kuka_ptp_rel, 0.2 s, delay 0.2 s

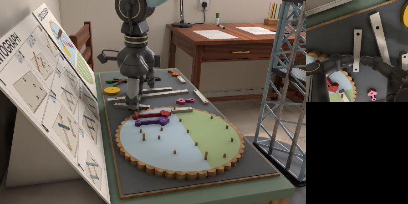R joints -54 97 -54 87 -86 -53 -102, 695 163 778, -1 -5 -100, -41 -91 5, 12, tips 0 -19 158, 30 124 157, 0 16 160, -30 124 157. Torso joints 776. Camera 882 869 1123, -29 -86 -42, -95 31 2

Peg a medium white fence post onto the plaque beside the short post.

GRIP(0.0)
SET_thumb({thumb_x 0.0, thumb_y 3.0, thumb_z 0.0})
SET_middle({middle_x 0.0, middle_y -3.0, middle_z 0.0})
